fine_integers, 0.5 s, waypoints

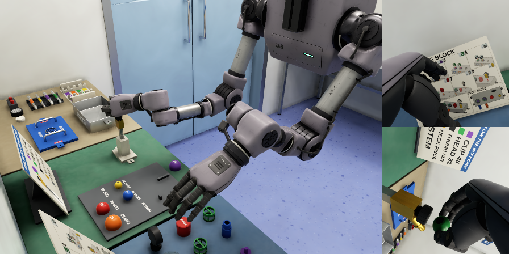R 561 -446 220, 2 -96 -29, 100 3 -4, 23, tips 15 29 124, 22 67 125, 5 66 125, -12 43 56, -28 40 50. L 646 209 285, 31 -24 -92, -95 -17 -28, 96, tips 15 12 123, 26 -105 124, 5 -106 125, -16 -106 122, -40 -102 103. Base. Camera 964 691 819, -48 -71 -51, -82 57 -1
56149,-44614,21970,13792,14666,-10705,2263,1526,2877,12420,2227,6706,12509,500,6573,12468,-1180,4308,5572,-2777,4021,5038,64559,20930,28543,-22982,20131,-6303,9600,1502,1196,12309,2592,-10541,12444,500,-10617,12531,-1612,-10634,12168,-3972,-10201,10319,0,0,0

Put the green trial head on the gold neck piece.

54925,-48332,21212,12246,12817,-11775,750,1829,5667,11326,2128,5120,12017,500,5374,11980,-1171,4316,5574,-2748,3998,5080,64568,20928,28546,-22979,20124,-6303,9600,1500,1195,12310,2592,-10540,12445,500,-10616,12531,-1612,-10633,12168,-3972,-10201,10319,-26,-6,-7
